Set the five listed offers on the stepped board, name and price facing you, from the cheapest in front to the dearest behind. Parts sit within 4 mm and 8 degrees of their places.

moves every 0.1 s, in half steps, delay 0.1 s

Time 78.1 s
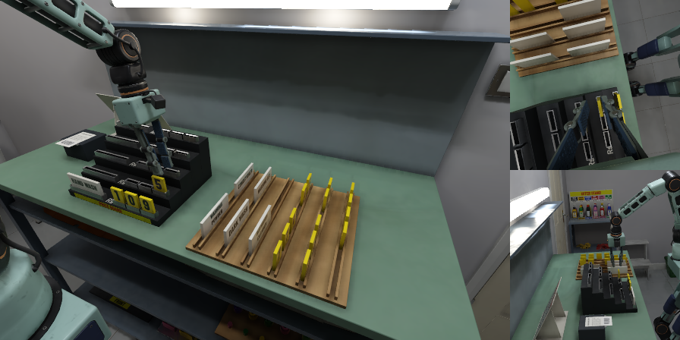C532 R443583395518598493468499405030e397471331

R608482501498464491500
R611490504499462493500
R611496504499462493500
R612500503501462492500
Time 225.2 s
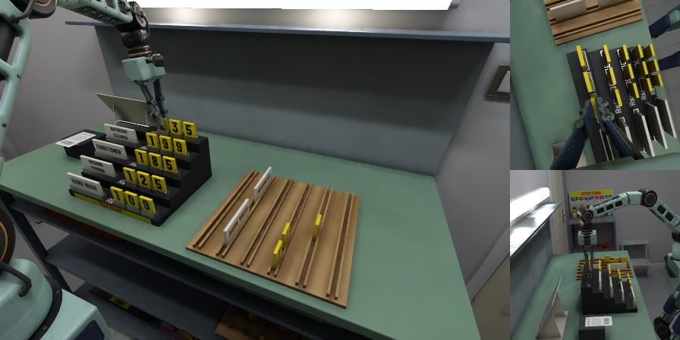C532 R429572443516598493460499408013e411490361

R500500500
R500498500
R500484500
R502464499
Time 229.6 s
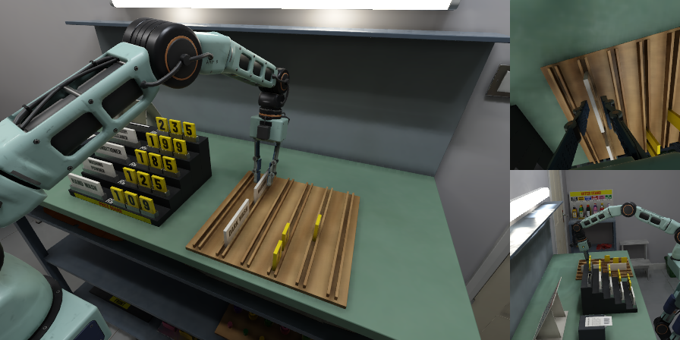C532 R509607412493598480592499461030e465512358

R500500500500500500470
hold
hold
hold
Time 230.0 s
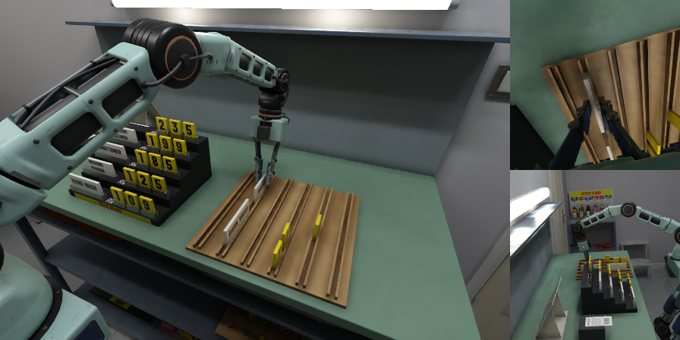C532 R509607412493598480592499461014e465512358

hold
hold
R500496500
R500480500
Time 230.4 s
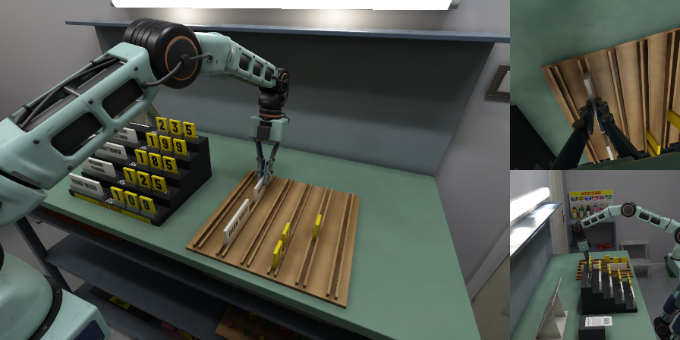C532 R509607412493598480592499461007e465512358

R497460500
R484438500500508500500
R466420502500516500500
R447412504500524500500
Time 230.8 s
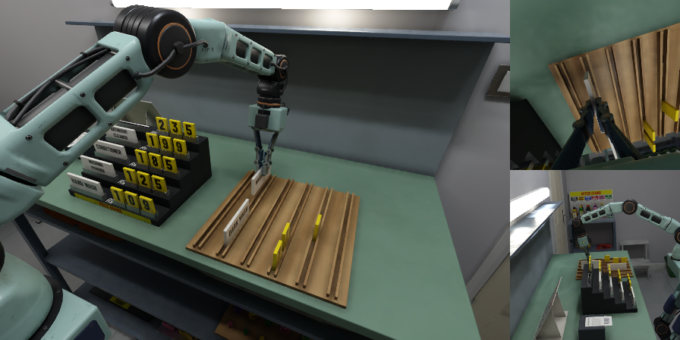C532 R507597412492598481590499457007e463508356

R433414505498532501500
R427420507498536501500e467450480
R422426511498536501500
R417430515498536501500
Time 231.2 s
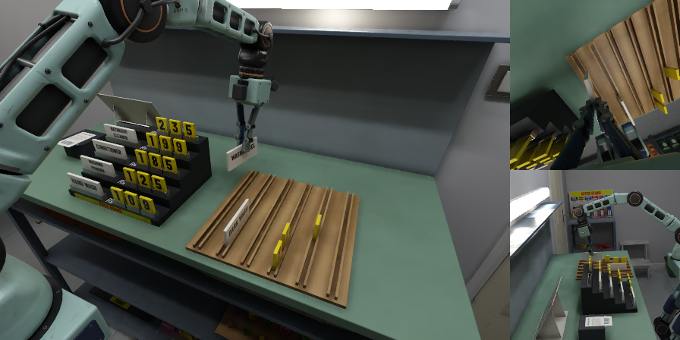C532 R492578414488598484577498436007e455496352

R412434518498536501500
R409436521498536501500
R409440524501536502500
R409448526501536502500
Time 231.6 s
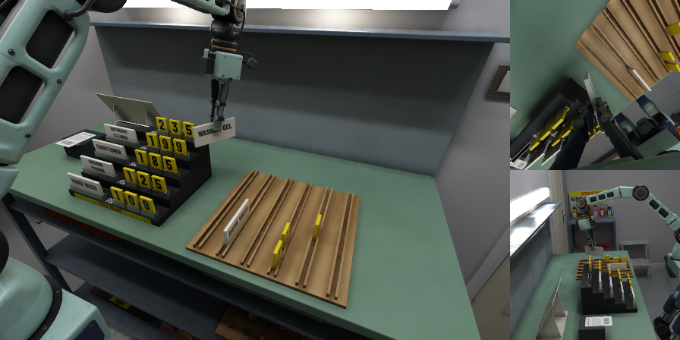C532 R473564418484598487557499418007e445487349

R407452530500536500500
R405456535498536501500
R405462537500536503500
R404468540501536502500
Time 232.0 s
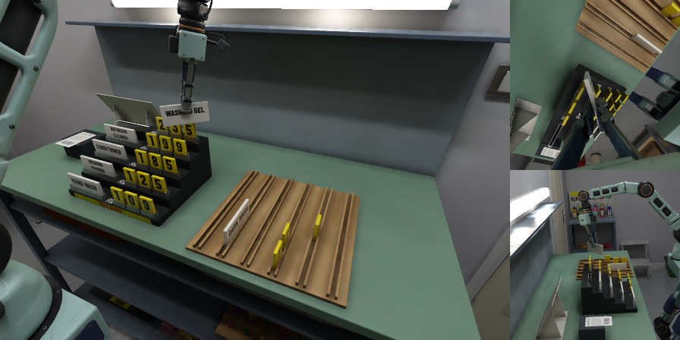C532 R452554425481598492532499405007e436482348

R402474544500536500500
R402482547500536500500
R403490551501538502500
R405498555501538502500
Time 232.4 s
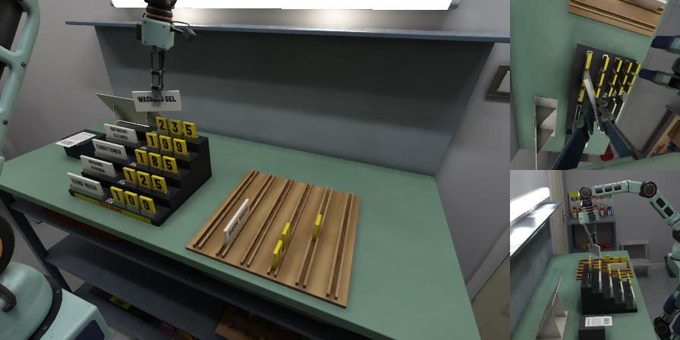C532 R430548435479598498505499400007e427481350

R409508556500536500500
R411522558500536500500
R415532557503536500500
R428546554503532500500
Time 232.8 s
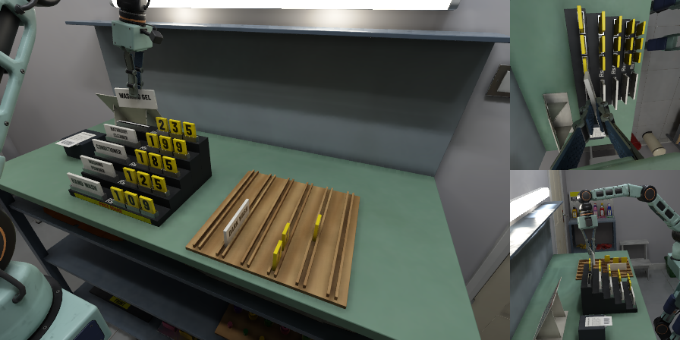C532 R410552448480598504477499403007e419486356

R442558546501526502500
R465556533501518502500
R486542514
R497520502
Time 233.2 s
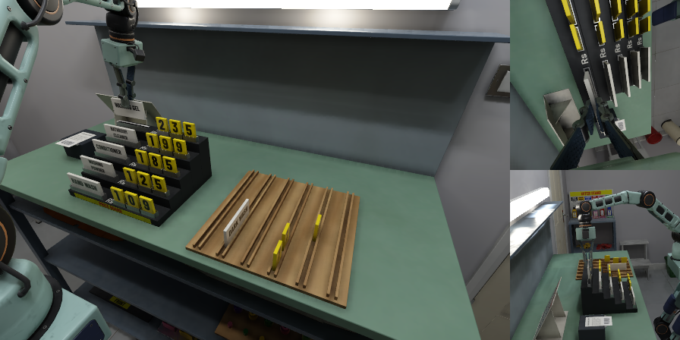C532 R399563456481598507461499408007e412492363

R500506500
hold
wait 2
R502504499
R503508500
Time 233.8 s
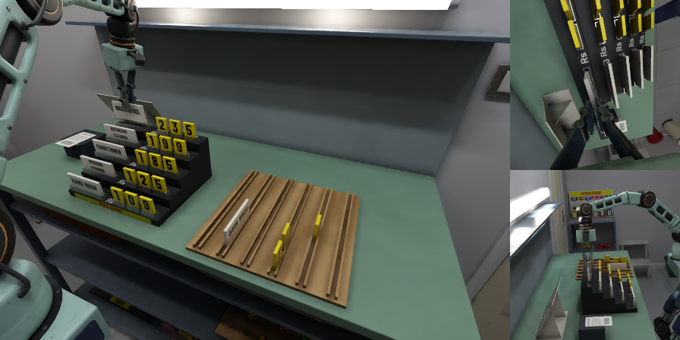C532 R399565456480598508461500408007e412492363

R503510500
R502510499
R502510499
R500510500
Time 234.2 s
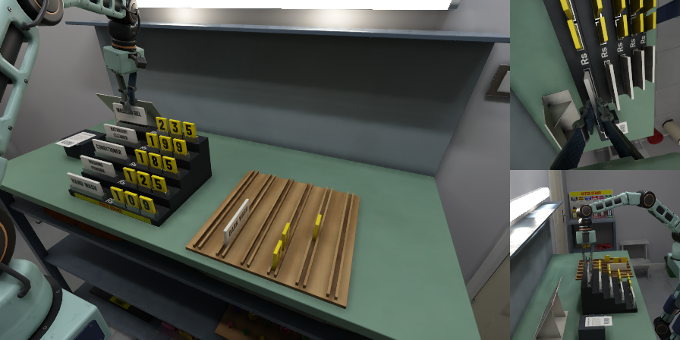C532 R399567456480598508461500408007e412492363

R500512500
R500512500
R500510500
R500510500
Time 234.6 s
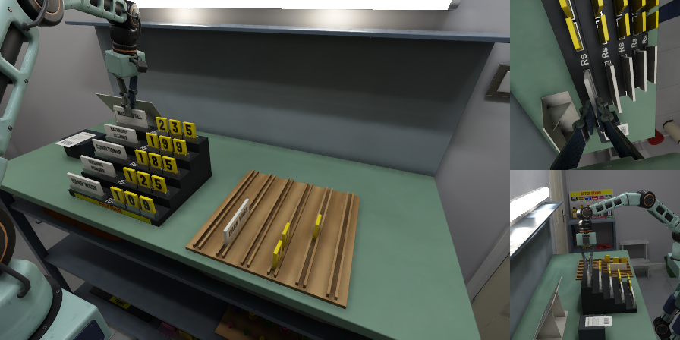C532 R399569456480598508461500408007e412492363

R500512500
R500512500
R500508500
hold
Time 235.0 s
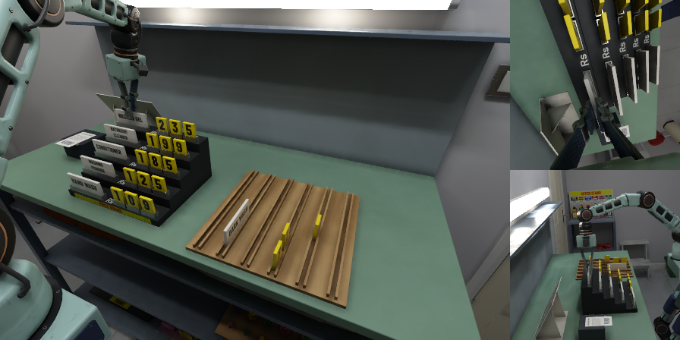C532 R399572456480598508461500408007e412493363

hold
hold
R500502500500500500523
hold
hold
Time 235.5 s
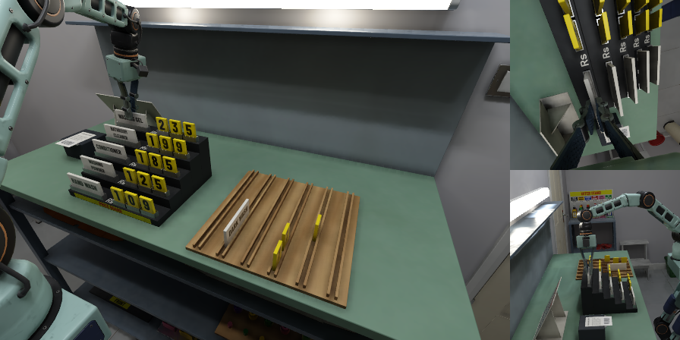C532 R399572456481598508461500408008e412493363

hold
hold
hold
R500490500
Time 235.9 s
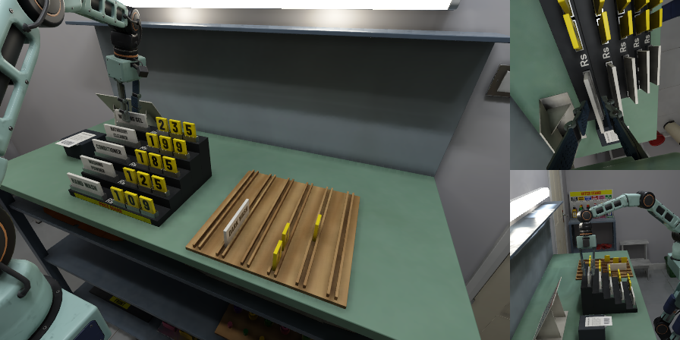C532 R399572456481598508461500408030e412493363

R500470500
R508456491499498498500
R521454475499494498500
R538458455500484497500
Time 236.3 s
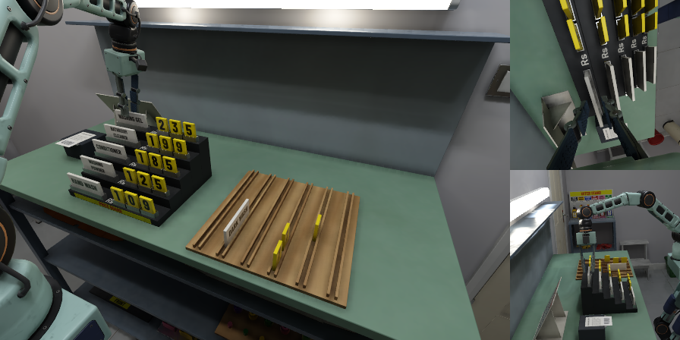C532 R400567456481598507461500408030e412492362

R556470432499472496500
R568484421498464497500
R572494417498462497500
R571502416498462494500
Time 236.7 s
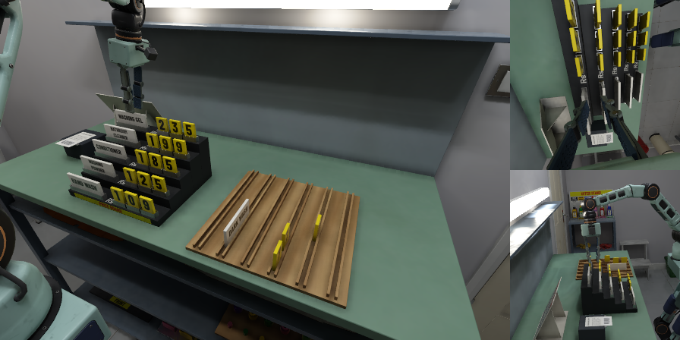C532 R411560442482598504479500402030e417482352

R569508417498462494500
R569514420498462494500
R571518419498462494500
R571518419498462494500
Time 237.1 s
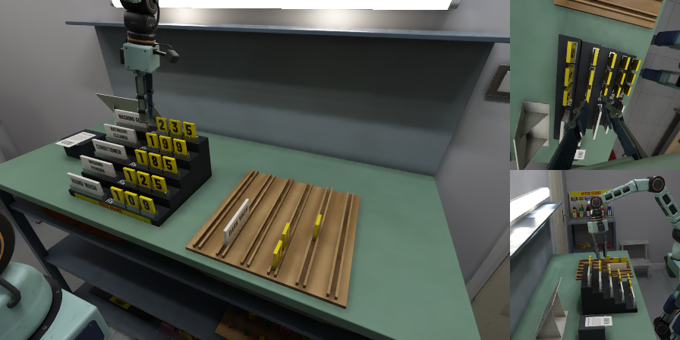C532 R427562424486599499508500400030e422474340

R571520419499462496500
R571524419501462494500
R569526420501462494500
R569530420501462494500
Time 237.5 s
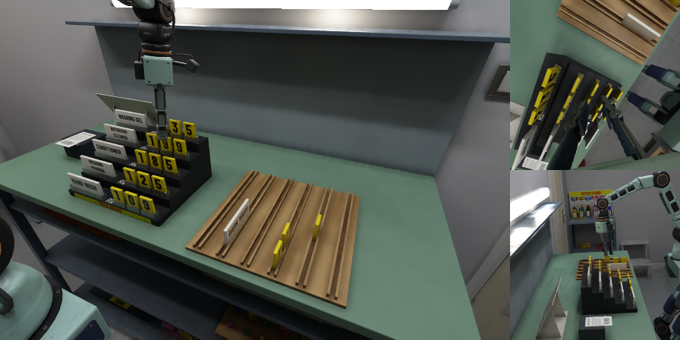C532 R443566406490599496536500407030e424469329

R569532423501464494500
R569534423501462494500
R567534424502462496500
R566536425502464496500
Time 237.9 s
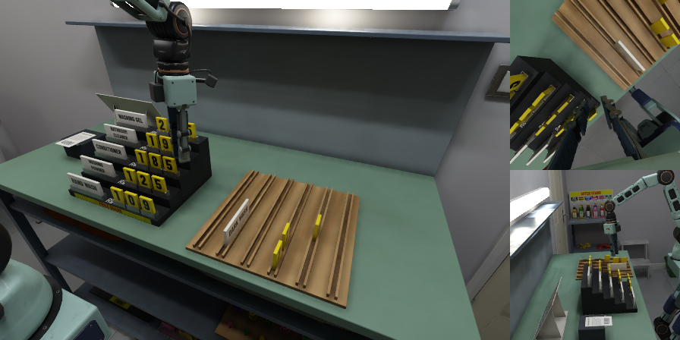C532 R458574388495600495561499421030e426466320

R566540425502464496500
R564544426502462496500
R564546426503462495500
R561548429505466496500
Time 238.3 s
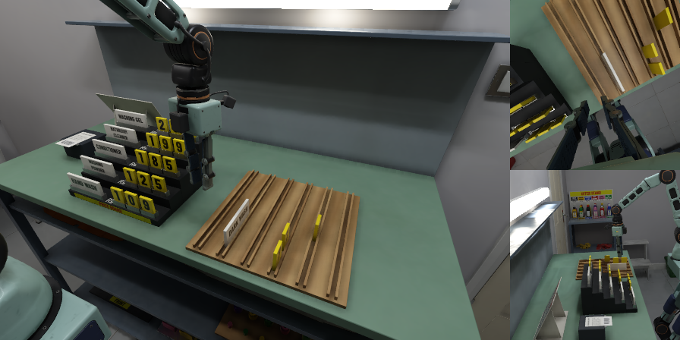C532 R472583371499600497581499441030e428465315

R556552435503470498500
R544548450500480497500
R526534472
R510518490
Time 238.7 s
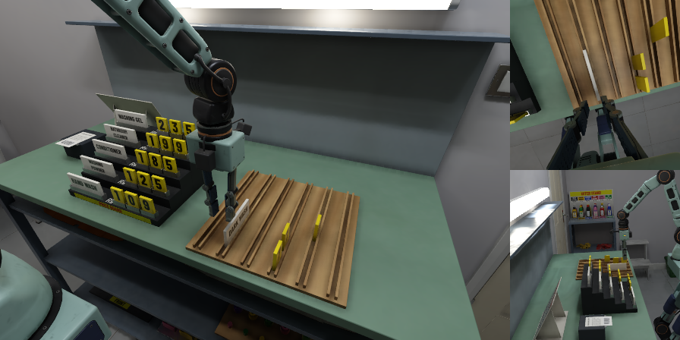C532 R485594357501600499592499460030e433465315

R502508496500500500500
hold
hold
hold
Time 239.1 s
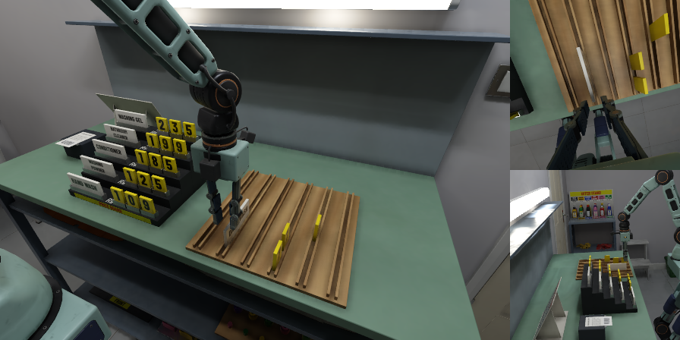C532 R486596355501600499592498460030e435466315

R498518504
R497536505
R498554504
R498562501
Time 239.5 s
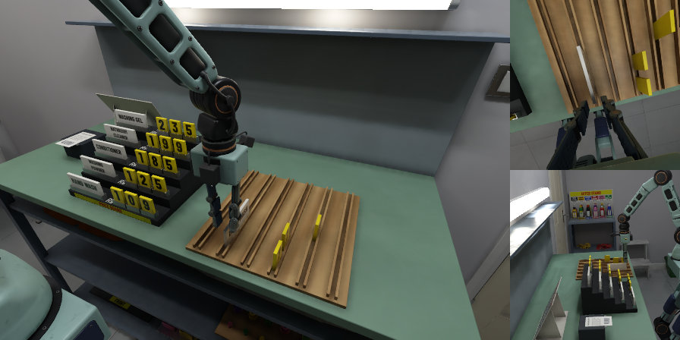C532 R486600356502600499592498460030e436467318

R500556500
R500544500
R500528500
R500514500
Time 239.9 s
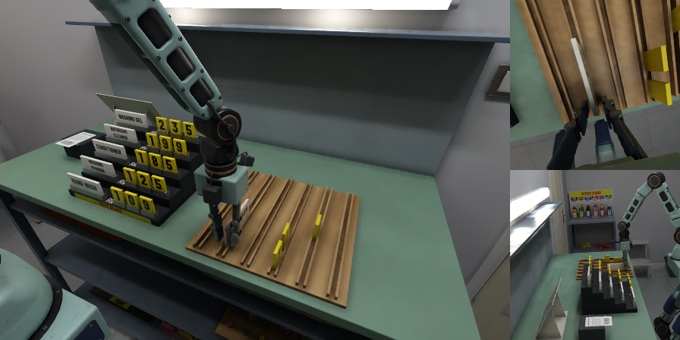C532 R486612356501600499592498460030e443471324

hold
hold
R500500500501500502483
hold
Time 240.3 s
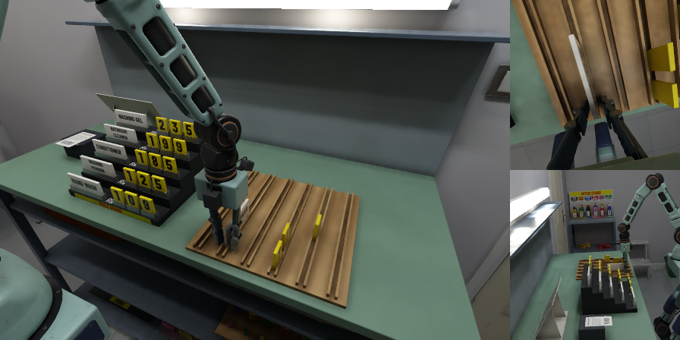C532 R485614356502600499592498460030e444472325

hold
hold
hold
hold
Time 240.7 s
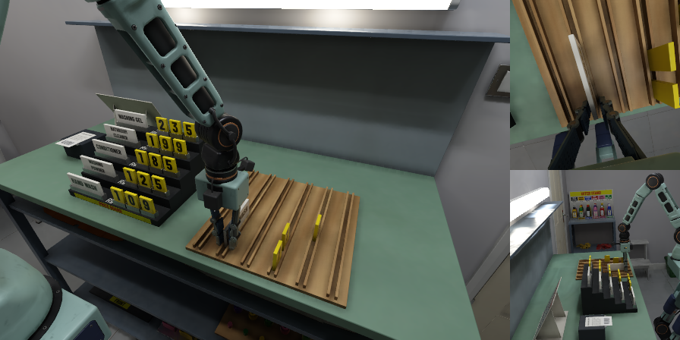C532 R485614356501600500592499460021e445472325

hold
R502500503
R508500507
R516500513
R526500520
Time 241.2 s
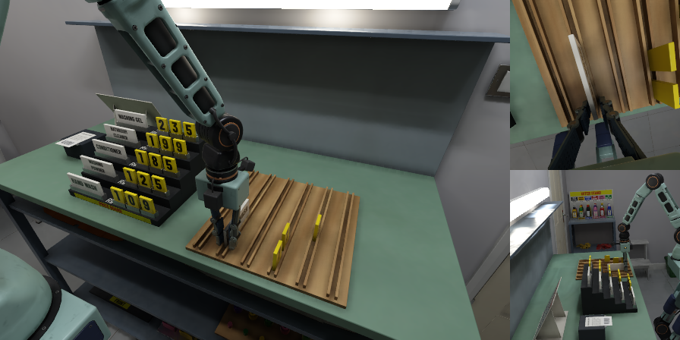C532 R486614356500600499592499460021e445472325

R533500525
R539500530
R545500534
R549500536
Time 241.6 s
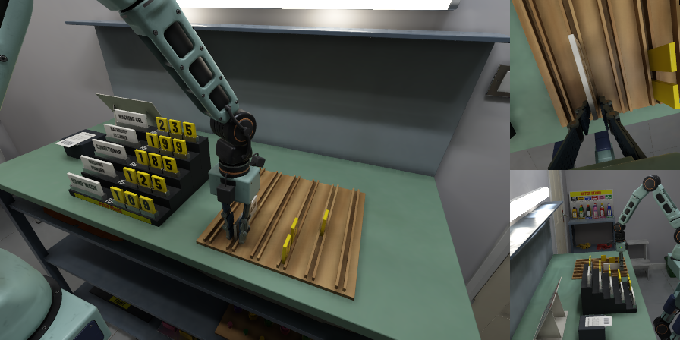C532 R492614362500600499592500460021e448475328

R552500540e528520513
R555500541
R555498541
R552498540
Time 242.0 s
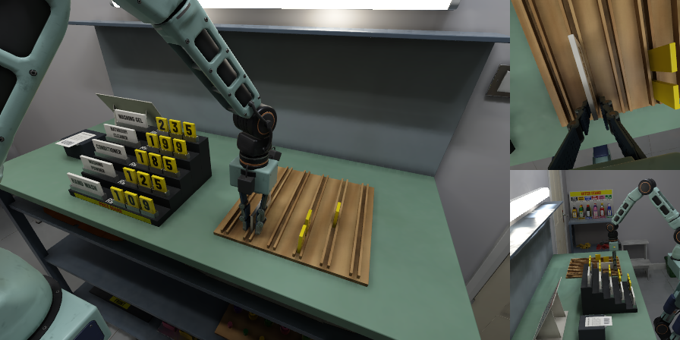C532 R503614369499600498592500460021e454480332

R551498539
R549498536
R543498532
R538498529
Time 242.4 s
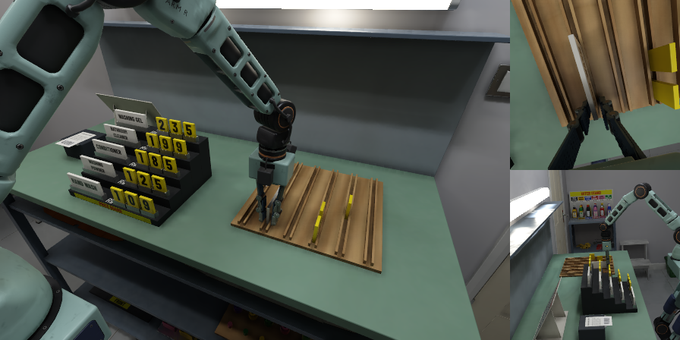C532 R513614377500600498592499460021e460486336

R531498524
R525498519
R518498514
R513498510
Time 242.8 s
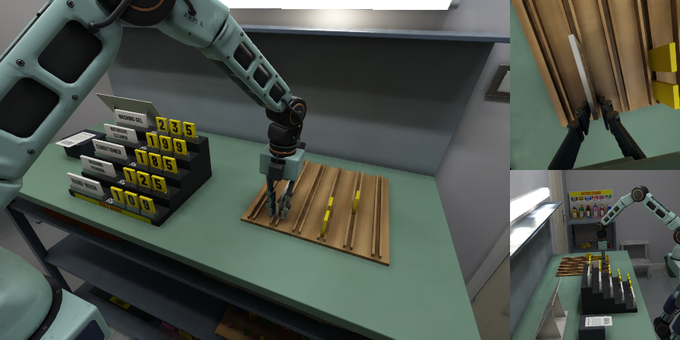C532 R519614381500600498592499460021e463491339

hold
R504498505
hold
hold
R500500500500500500500
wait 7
R500500500500500500510
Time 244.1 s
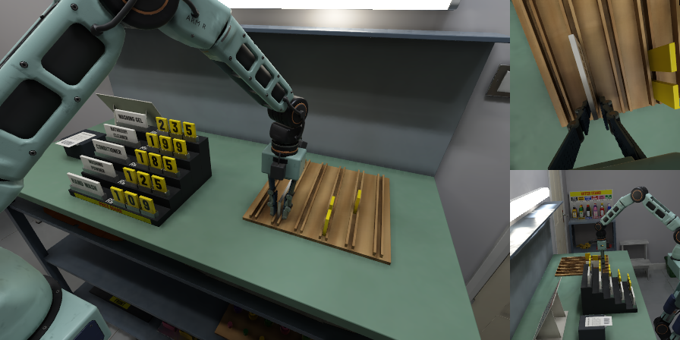C532 R520614382500600498592499460021e464491339

R500500500500500500508
hold
hold
R499496498500500500540
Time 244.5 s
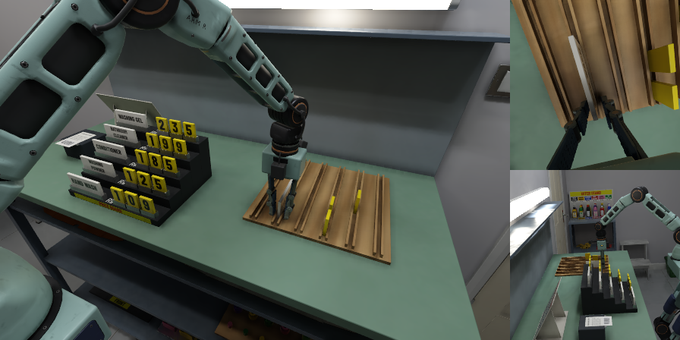C532 R520614382500600499592499460029e464491339

R501480502502500499540
R501458502502500499540
R498434501500500500540
R494418502498504501540
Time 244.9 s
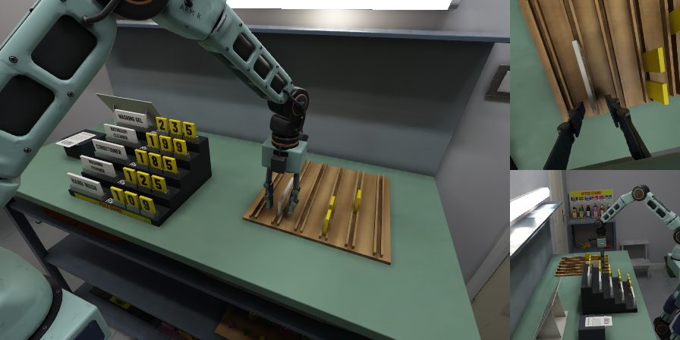C532 R520607382501600499592499460055e462489338

R484416505495514509540
R472424510490522516540
R463434514489526519540
R452442517491528520533
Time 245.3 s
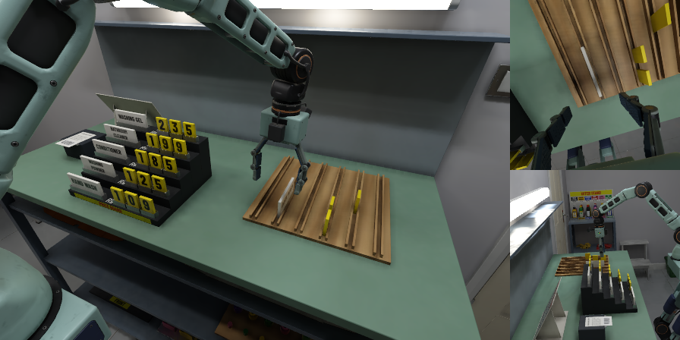C532 R516590384493600495586503450111e458484336

R445446518492530522500
R444452519492528522500
R441456522492528522500
R439458523493528523500
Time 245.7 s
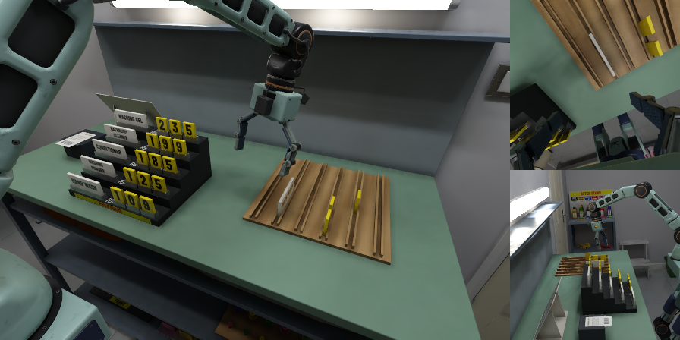C532 R504578388477597493572512432137e456484337

R437460524496528524500
R437462524497528522500
R437462524497528522500
R436462523500528523500
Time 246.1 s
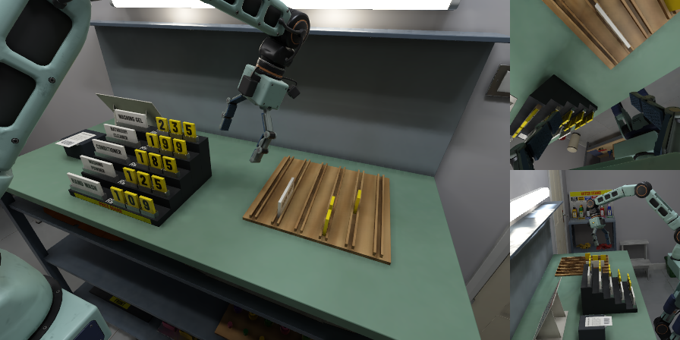C532 R490569394460592497553520417137e455484338

R435462524501524520500
R439462523501520517500
R455468518
R476480509501502504500
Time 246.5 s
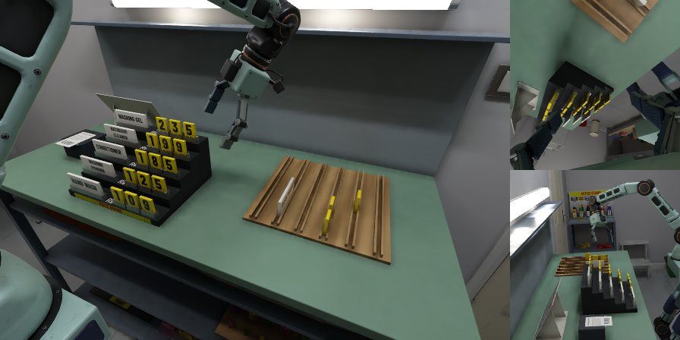C532 R476561399448586505535526410137e452481335

R491490505
R498498501
R500500500500500500500
hold
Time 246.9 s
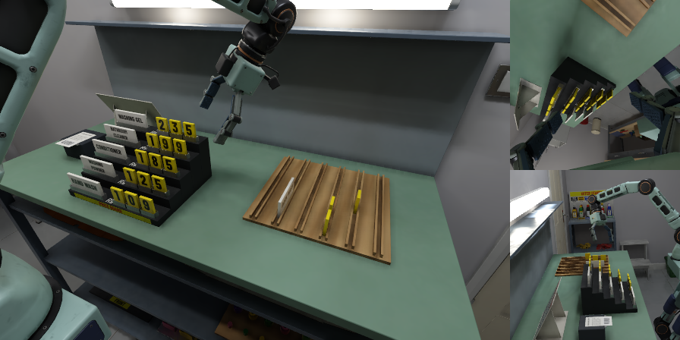C532 R474559399448585505534527410137e450479335

hold
hold
hold
hold
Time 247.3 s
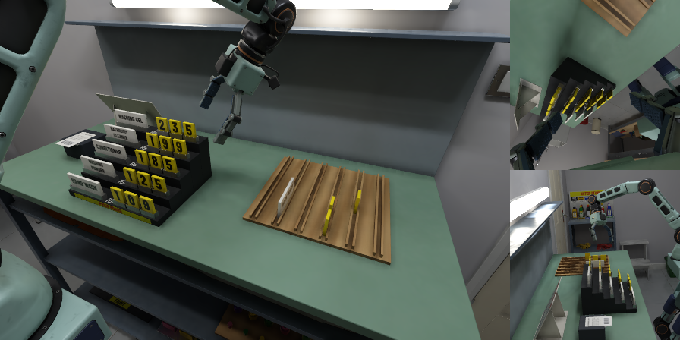C532 R474559399448585506534527410137e450479335

hold
hold
hold
hold
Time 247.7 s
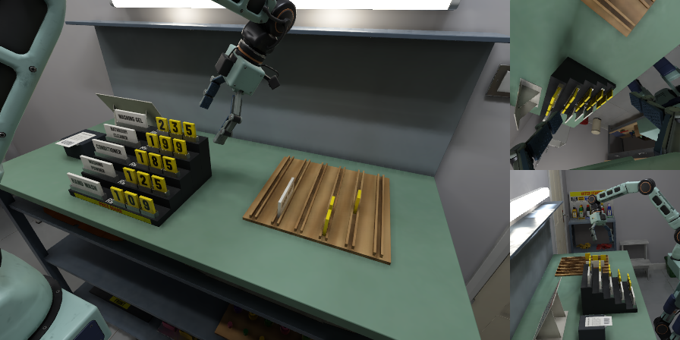C532 R474559399448585506534527410137e450479335

done
